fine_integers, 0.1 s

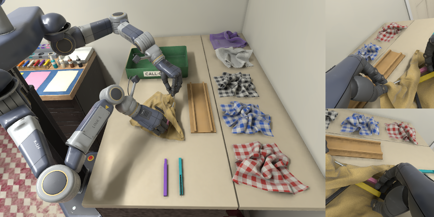R 522 -92 25, 15 34 -93, 91 -41 0, 22, tips 15 28 124, 21 65 125, 4 65 125, -12 66 121, -27 68 109. L 581 30 89, 9 -25 -96, -86 46 -20, 0, tips 17 -40 125, 23 -53 127, 8 -50 126, -12 -47 122, -27 -49 109. Base. Camera 602 -637 641, -7 71 -70, 100 4 -7
52204,-9195,2519,-24293,-15734,-4684,2196,1496,2806,12416,2119,6493,12544,427,6510,12531,-1221,6595,12135,-2740,6774,10904,58133,2968,8923,15538,-26458,4113,0,1684,-4017,12498,2252,-5318,12654,797,-4992,12574,-1224,-4720,12198,-2728,-4940,10943,0,0,0

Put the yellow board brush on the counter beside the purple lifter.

52268,-9107,2507,-24516,-15758,-4642,905,1646,4114,12066,2068,5788,12344,427,6159,12382,-1220,6395,12134,-2740,6575,10904,58133,2960,8929,15528,-26461,4116,48,2039,-8031,10233,1823,-2756,11395,543,-3868,11960,-1222,-4792,12115,-2719,-4937,10944,-2,-1,0
